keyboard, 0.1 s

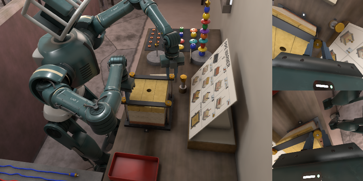R -126 797 815, 0 100 0, -93 0 37, 27. L 112 797 962, 0 100 1, 100 0 9, 27. Base. Camera 955, -6 68 73, 100 9 0

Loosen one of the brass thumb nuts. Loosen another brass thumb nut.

R> q12 x9 L> q12 x9
